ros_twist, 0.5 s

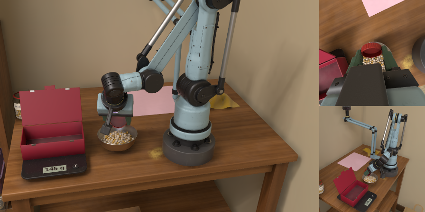R 201 -83 904, -14 -57 -81, -97 24 0, 53. Camera 335 819 1450, -24 -84 -48, -97 25 5

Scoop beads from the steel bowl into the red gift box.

twist: {linear: {x: 0.005, y: 0.022, z: -0.067}, angular: {x: -0.11, y: 0.02, z: 0.01}}
gripper: {position: 0.043}
